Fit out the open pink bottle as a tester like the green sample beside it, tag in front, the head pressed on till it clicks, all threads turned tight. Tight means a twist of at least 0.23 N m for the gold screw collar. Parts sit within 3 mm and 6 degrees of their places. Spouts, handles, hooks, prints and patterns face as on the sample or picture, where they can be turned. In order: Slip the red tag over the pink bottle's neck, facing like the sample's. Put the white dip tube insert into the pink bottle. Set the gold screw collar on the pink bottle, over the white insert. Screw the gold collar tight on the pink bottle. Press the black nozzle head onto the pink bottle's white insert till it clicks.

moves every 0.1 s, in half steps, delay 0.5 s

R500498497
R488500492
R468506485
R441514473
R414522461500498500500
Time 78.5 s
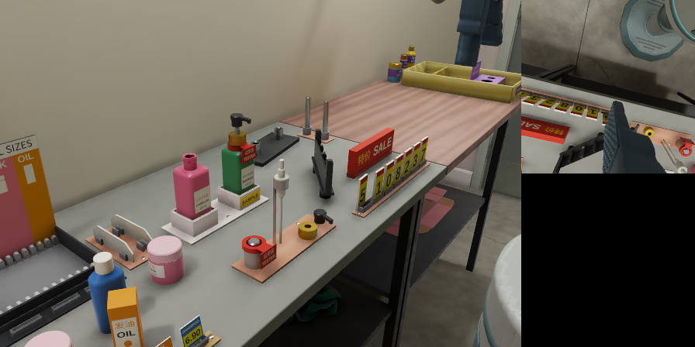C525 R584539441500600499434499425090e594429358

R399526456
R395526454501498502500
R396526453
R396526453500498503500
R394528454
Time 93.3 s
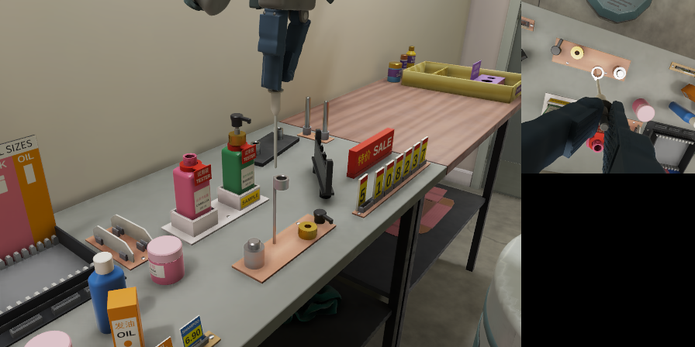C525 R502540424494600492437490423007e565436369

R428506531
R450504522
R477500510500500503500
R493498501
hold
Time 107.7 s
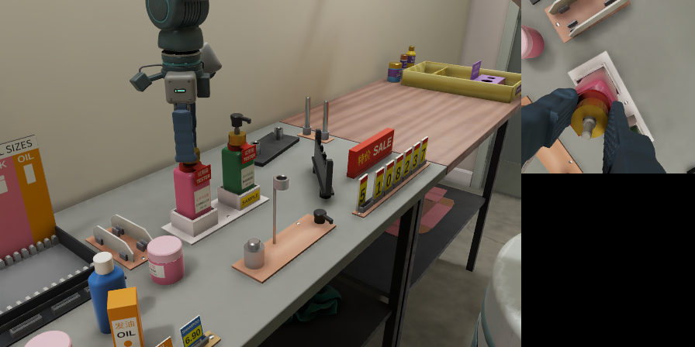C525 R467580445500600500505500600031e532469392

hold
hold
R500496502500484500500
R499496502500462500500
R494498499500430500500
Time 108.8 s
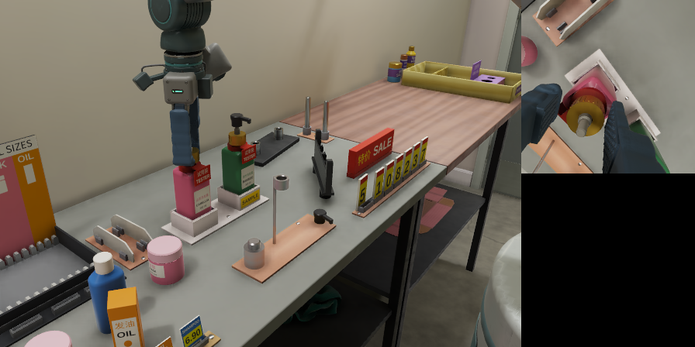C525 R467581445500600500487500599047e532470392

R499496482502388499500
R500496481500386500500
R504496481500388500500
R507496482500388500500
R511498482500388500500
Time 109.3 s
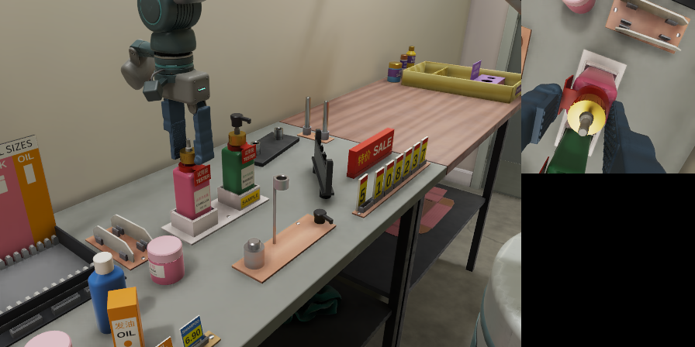C525 R464580442500600500409500542047e530470390

R514496485500386500500
R517498485500386500500
R518496490500388500500
R520498494501388497500
R522498498501388498500
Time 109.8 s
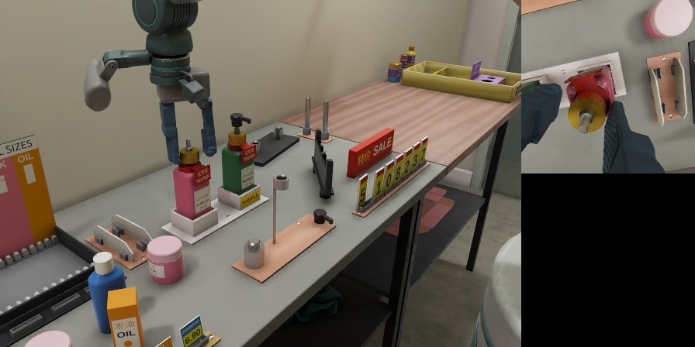C525 R464580438500600501416500445047e531467388

R522498502500386498500
R521496507500386500500
R518498510501388498500
R515498511501388498500
R512498513501388499500
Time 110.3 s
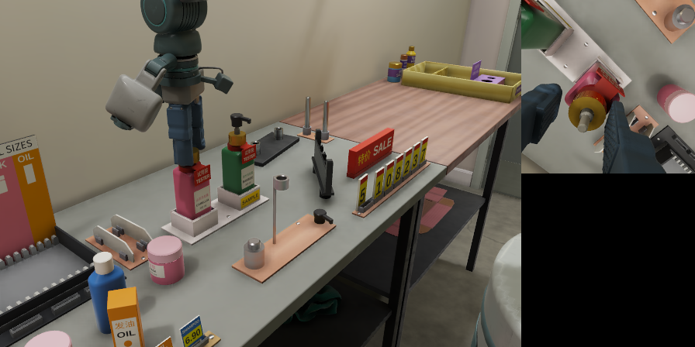C525 R468580435500600500502500400047e533464386

R509496516500388500500
R507496519502386499500
R502498518502386500500
R501498516502392500500
R496498510502416500500
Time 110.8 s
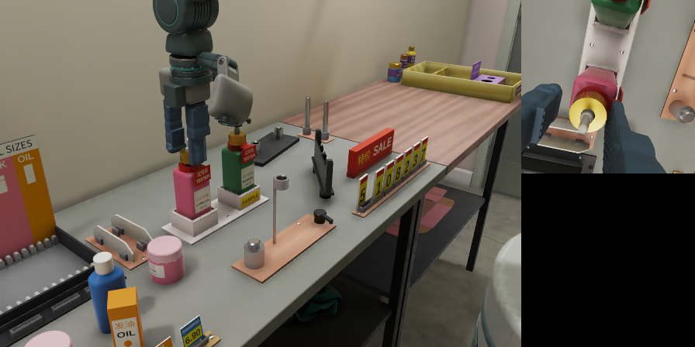C525 R472580437500600500580500440047e535463387

R494496504502444501474
R496498500500472500500
hold
hold
hold
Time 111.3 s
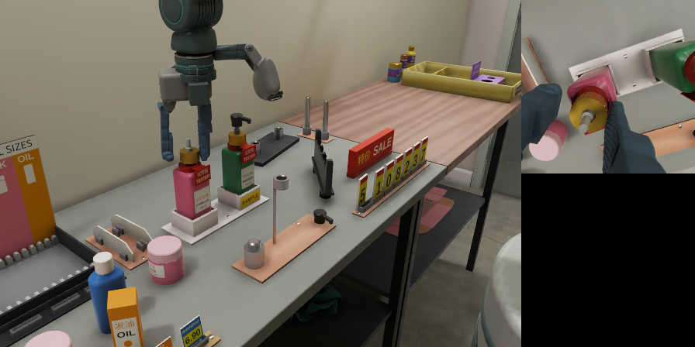C525 R473580442500600500591500542047e535465390

hold
R503498495500522500500
R506498492500548500500
R506498487500580500500
R503500484500602500500
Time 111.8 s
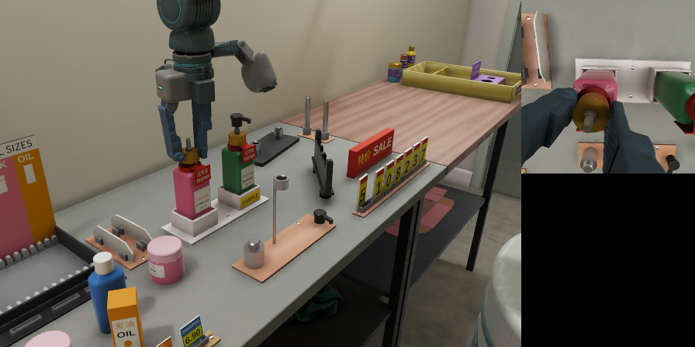C525 R472580443500600500581500558032e535466390

R502500482499612502500
R498500482498614502500
R494500482498616502500
R491500484498616501500
R490500487499616503500
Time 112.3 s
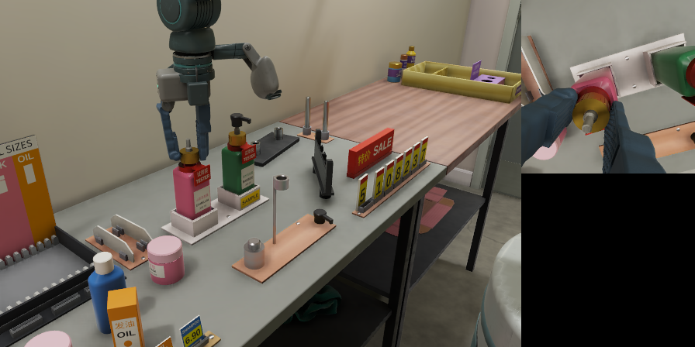C525 R472580441500600501599500510032e535464389

R488500489500616503500
R486500492499616502500
R484500497498614504500
R484500500499614504500
R484500504500616504500
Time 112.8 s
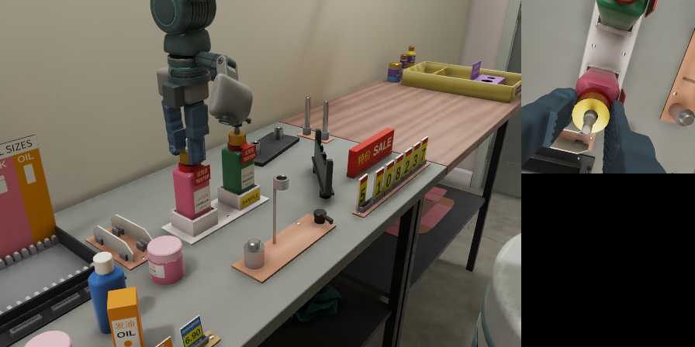C525 R471580437501600500560500420032e534464387

R487500506500616502500
R489500509501616502500
R491500511499616503500
R493500513500616503500
R498500515501616503500
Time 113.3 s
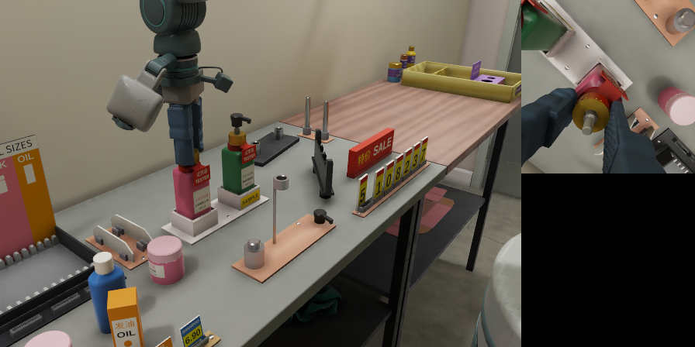C525 R467580437501600500462500407032e532466387

R501500515501616503500
R504500517500616502500
R507500516500614502500
R510500514501616502500
R513500512501616502500
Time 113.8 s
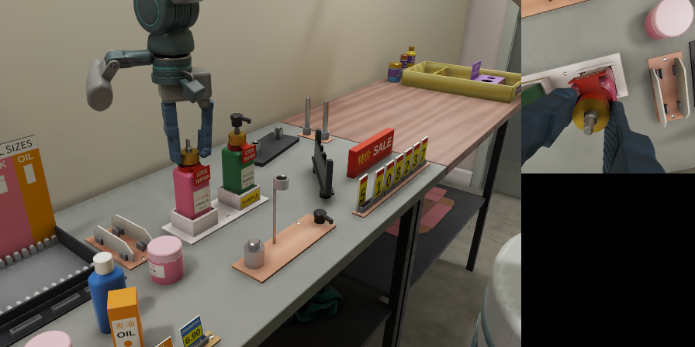C525 R464580439501600500403501475032e530469389

R515500509501616502500
R516500506502616501500
R519500503502616501500
R518500501500612500500
R514500497500592500500
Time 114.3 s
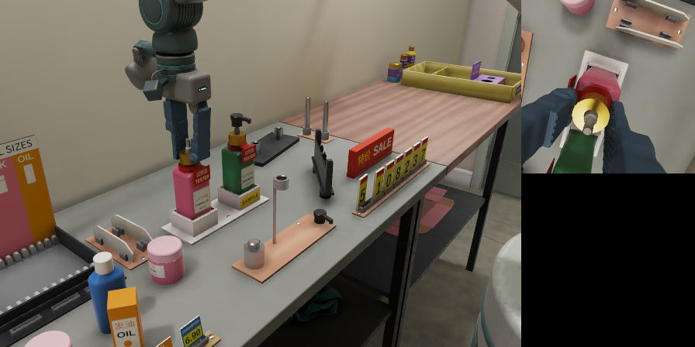C525 R466581444501600499436501577032e531470391

R512500496500566500514
R508500498500536500500
hold
hold
R502496499
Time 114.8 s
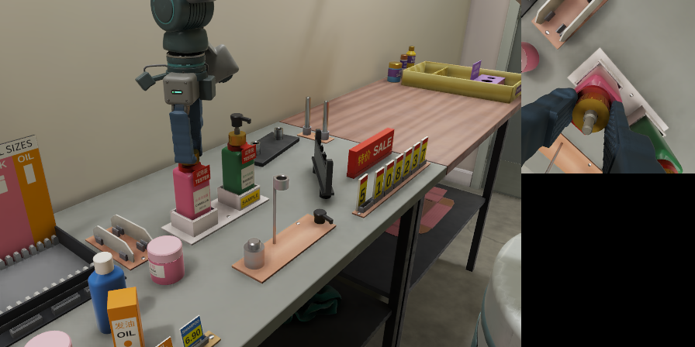C525 R469581444500600500528500596032e533468391

hold
hold
hold
R499498503502484499500
R498498505502462499500
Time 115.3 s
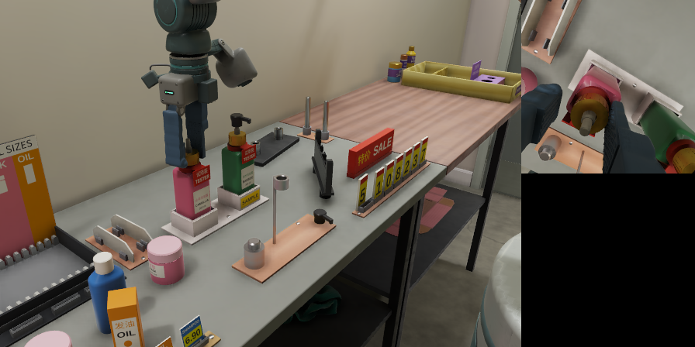C525 R470581444500600500543500590046e533468391

R493498503500432500500
R488496502500408500500
R484496499500394500500
R482496494502392500500
R485498491502392500500
R487498488500392500500
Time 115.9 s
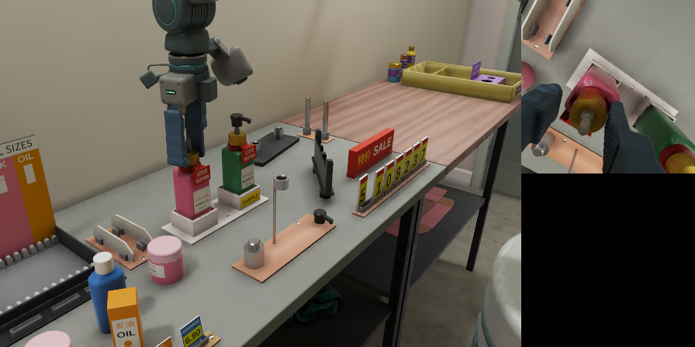C525 R470581445500600500531500595046e533468391

R490498486500392500500
R491498483500392500500
R495496482501392502500
R497498479500392500500
R502498481500392500500
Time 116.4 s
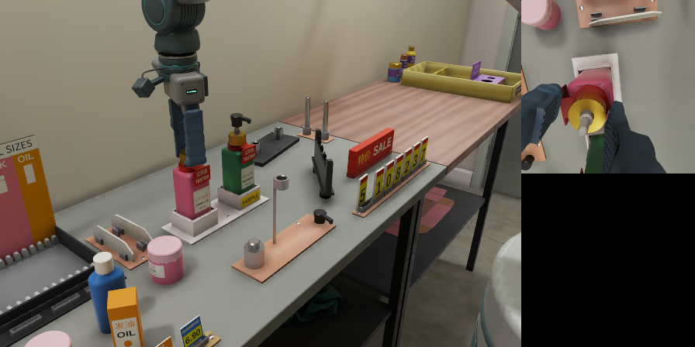C525 R465581444501600501437500578046e531471391

R505498482500392500500
R509496483500392500500
R511496483500392500500
R514498485500392500500
R517498488500392500500
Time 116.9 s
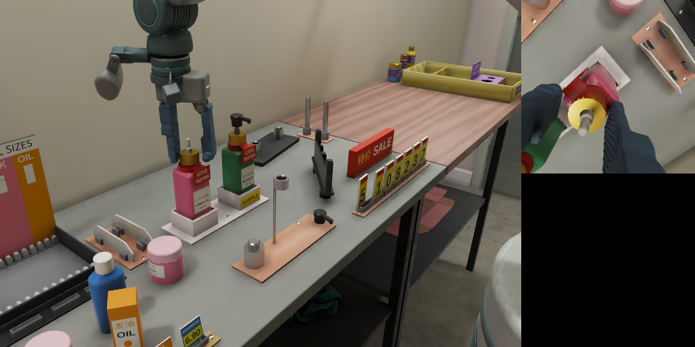C525 R463581440500600500400500493046e530469389

R520496493502392499500
R520496495501392497500
R522498497500392498500
R520498501500392498500
R519498507500392500500
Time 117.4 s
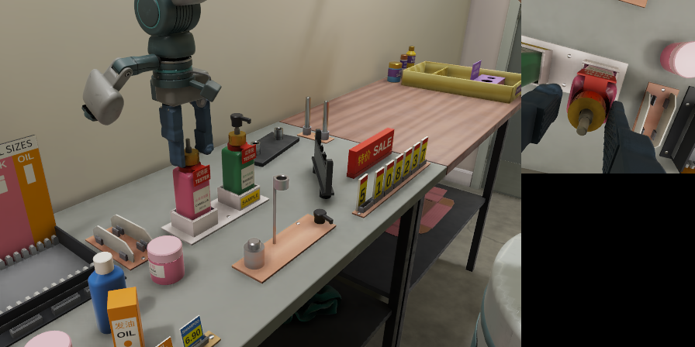C525 R465581436500600500450500414046e532466387

R517496511500392500500
R516496512501392498500
R513498512501392499500
R510498513502392499500
R506498517502392499500
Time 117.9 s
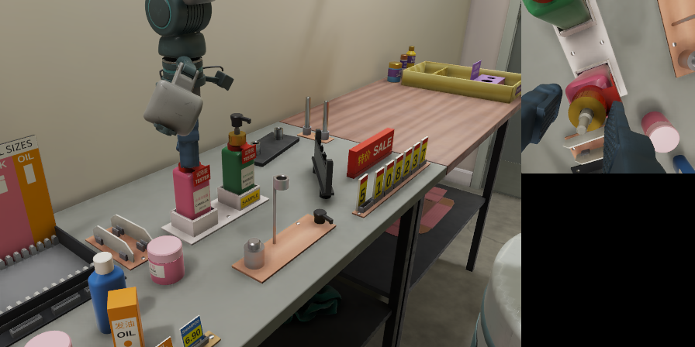C525 R470581436500600500543500410046e534464387

R503496518502392499500
R499498516502396500500
R497498510500418500500
R494498504500446500474
R497498501500474500500
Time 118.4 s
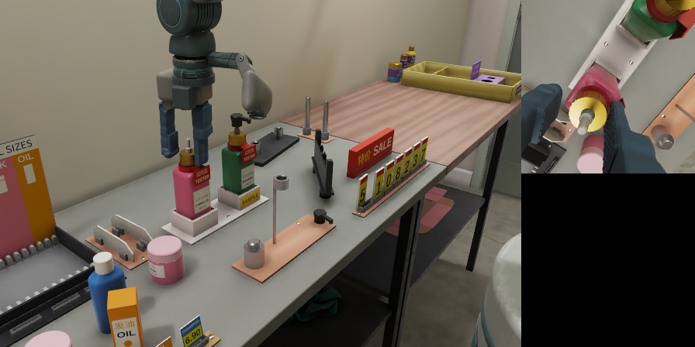C525 R473581439500600500599500484046e535464389

hold
R501496498502498501500
hold
hold
R501496498500502500500
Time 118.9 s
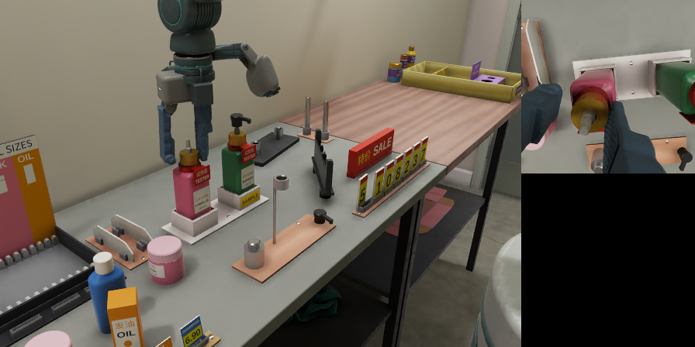C525 R472581442500600499587500550046e535466390

hold
hold
R502498497502522501500
R504498493502548501500
R504498489500580500500
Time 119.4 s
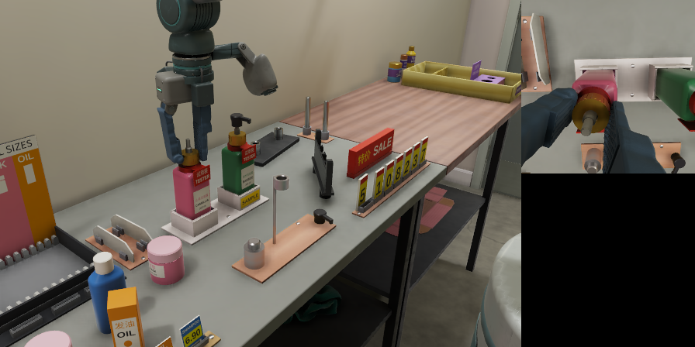C525 R472581442500600500584500554032e534466390

R503498484499602502500
R501498482500612502500
R497498482498614502500
R493498483498616502500
R490498485499616503500
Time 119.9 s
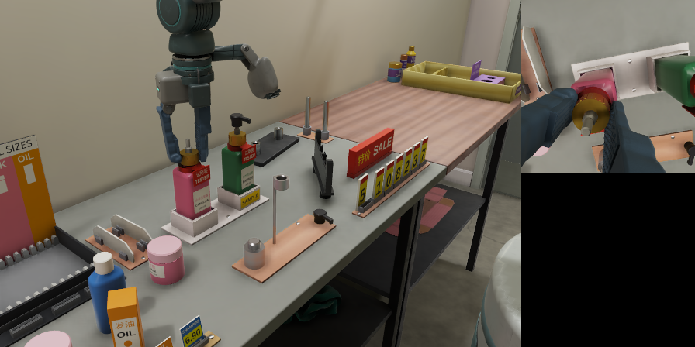C525 R472581441500600500597500525032e534465389

R487498487498616504500
R486498491499616504500
R484498494499616504500
R484498498499616502500
R486498501500616502500
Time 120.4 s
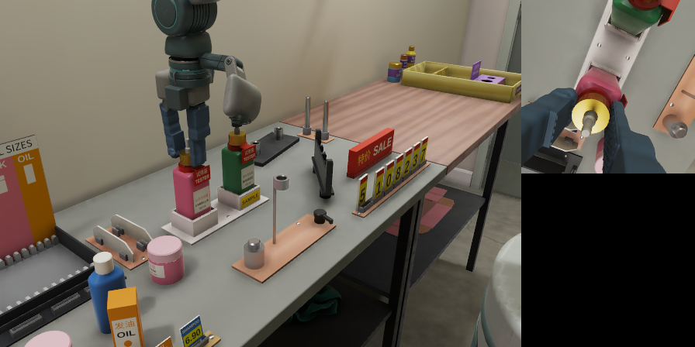C525 R471581437501600501572500430032e534464387

R486498504500616504500
R487498507501616504500
R489498510499616503500
R491498512500614503500
R495498512500612503500
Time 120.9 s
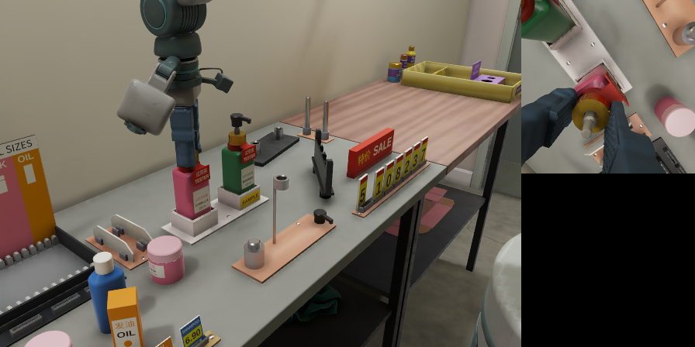C525 R467581436501600500476500403032e531466387

R496498511501600503500
R499498510499586502500
R501498508500564502500
R502498506500546502500
R500498502500524502500
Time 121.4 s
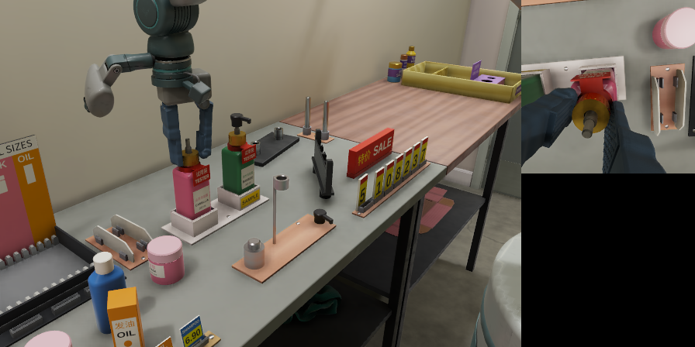C525 R464581439501600500405501470032e530469389

R500496500500510502500
hold
hold
R500496498501498504514
hold
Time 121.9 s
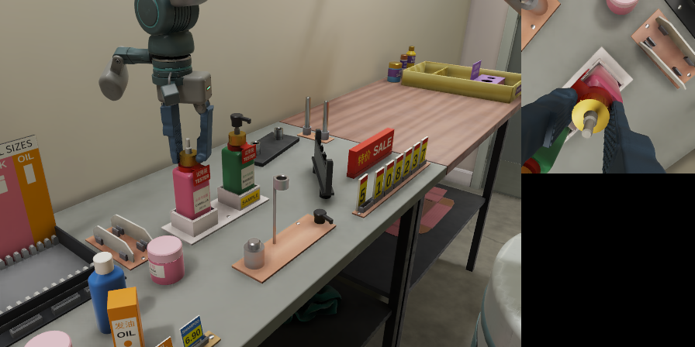C525 R464581441501600500402501522032e530471390

hold
R504498499500500500500
R504498499
hold
hold
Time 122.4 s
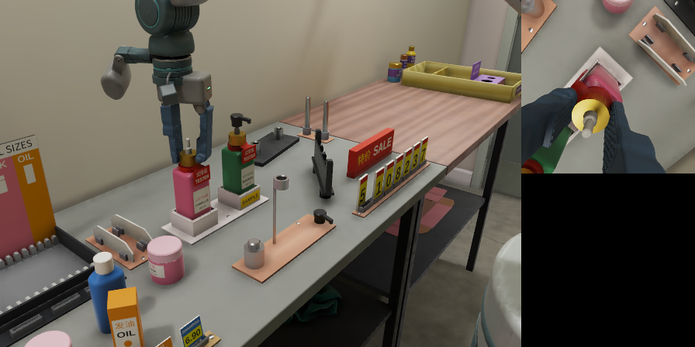C525 R464581441500600500403500522046e530470390

R499498496500484500500
R496498493500462500500
R498498488500434500500
R502496484502414500500
R506496482502402500500
R510496481500400500500
R512496485500400500500
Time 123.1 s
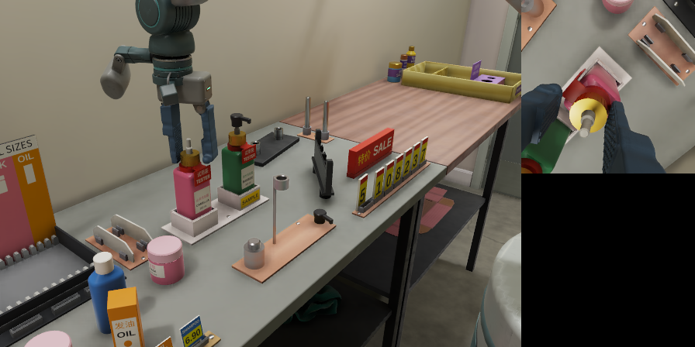C525 R464581441500600500401500515046e530470390

R513498487500400500500
R515496489500400500500
R518496491499404498500
R516496496499422498500
R513498500500446500474
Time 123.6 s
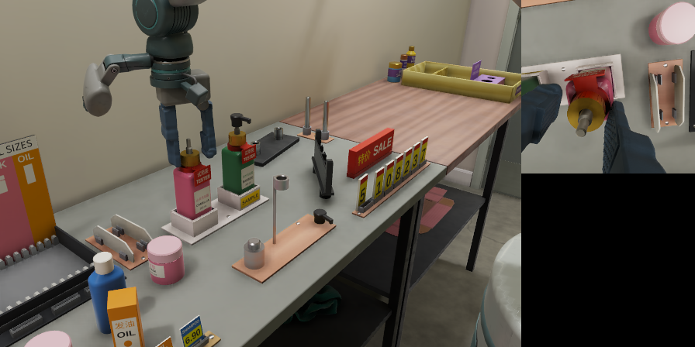C525 R464581437500600500420500440046e531467388

R507498503500474500500
R504498502500492500500
hold
hold
hold
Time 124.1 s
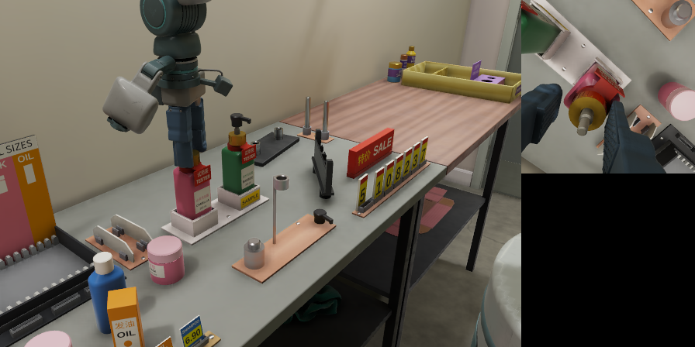C525 R467581435500600500482500402046e532465387

hold
hold
R500498500500522500500
R496498500500548500500
R492498503500574500500
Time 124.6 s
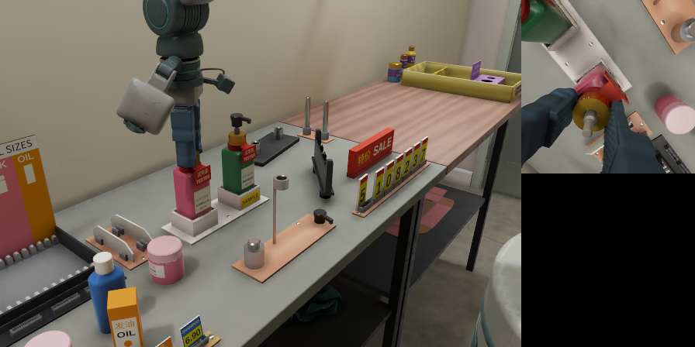C525 R468581436500600500494500400032e533465387

R491498504500590500500
R489498506500598500500
R491498508500602500500
R495498509501606502500
R497498510502604501500
R499498511500596500500
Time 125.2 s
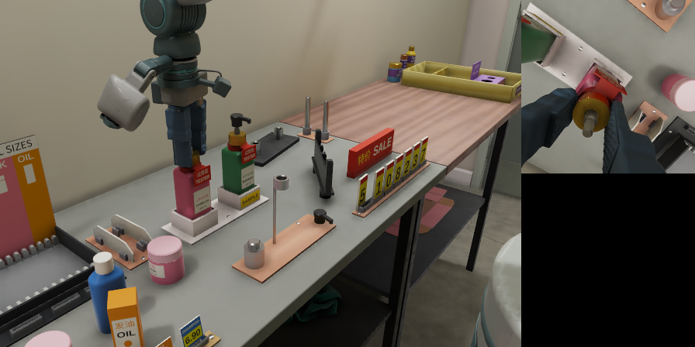C525 R466581437500600499450500413032e532467388

R499498510500586500500
R501498508502568500500
R502496504502548502500
R502496500500530502500
R502496498
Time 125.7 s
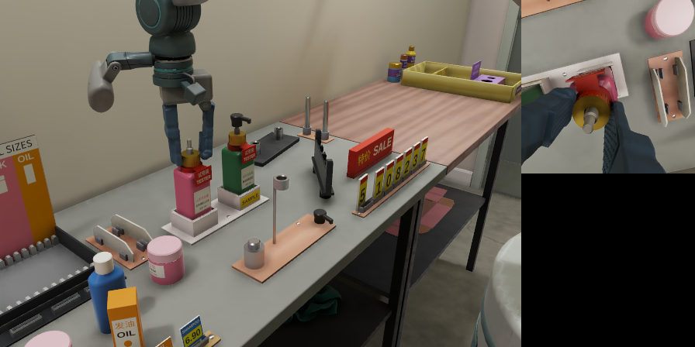C525 R464581440500600499402500482033e530469389

hold
hold
R502496498500504498514
hold
hold
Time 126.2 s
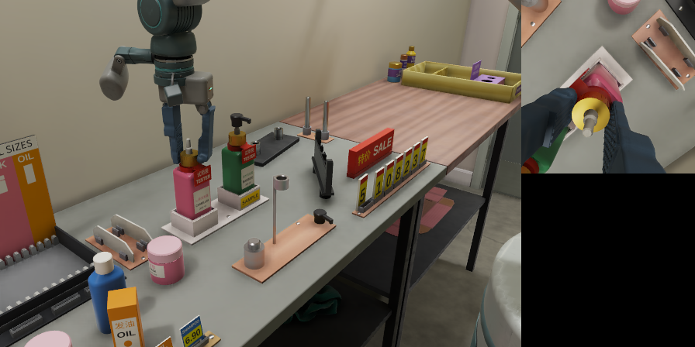C525 R464581441500600500401500517032e531469390

hold
R502496498500502500500
hold
hold
hold
R500488500
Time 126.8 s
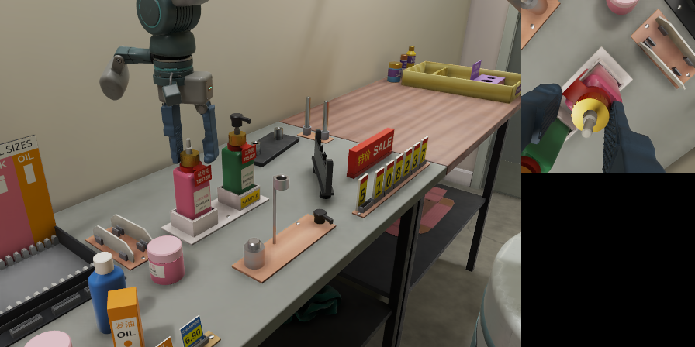C525 R464581441500600500402500519046e530470390

R498472500500500500491
R500442500500498500500
R510424498500494500500
R547442499500486500500
R583482499500478500500
R603518501500474500500
R603538501500474500500
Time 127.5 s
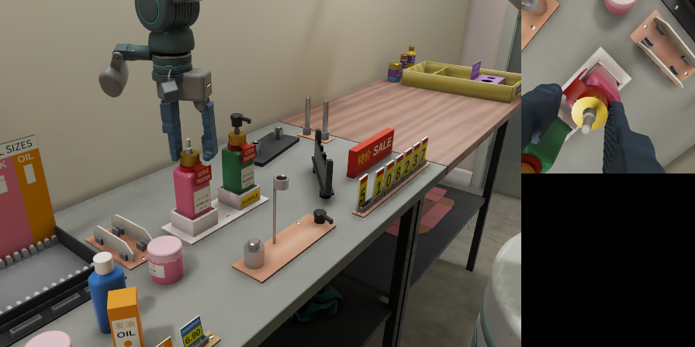C525 R464578441501600500402501519040e531468389

R600550502500474500500
R600552501500474498500
R602550500500474498500
R600548498500474498500
R599550499500474500500
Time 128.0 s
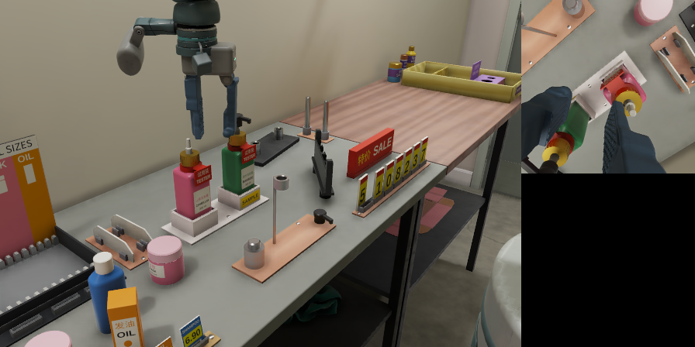C525 R480572441500600500400500503037e543457387

R598554500500476498500
R590562500500476498500
R579568499501476498500
R553564498501480498500
R528548500503486499500
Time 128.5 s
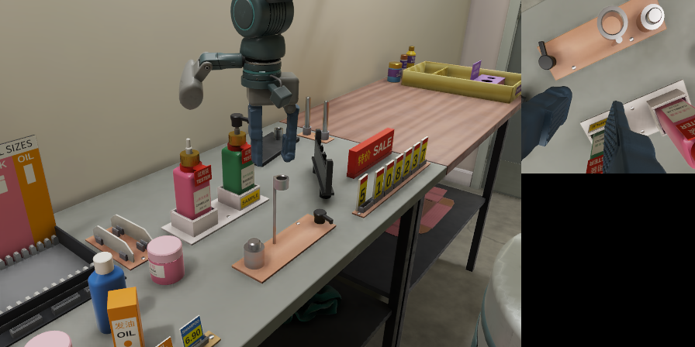C525 R505585442500600500402500479037e552453391

R510526498
R503508497500498500500
hold
hold
hold
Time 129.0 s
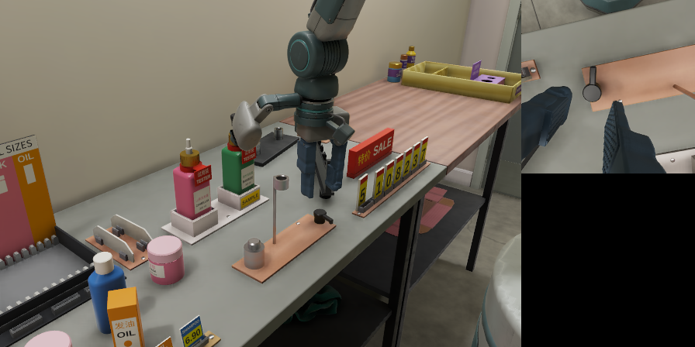C525 R524601442500600500408500460037e554458399

hold
hold
R499496497
hold
hold
hold
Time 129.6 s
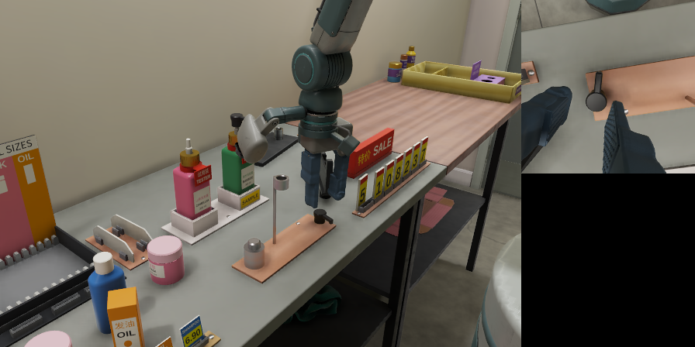C525 R525604442500600500409500458037e554459400

R501510498
R501522498
R501532498
R501532498
R503528497
R505518498
R505508498
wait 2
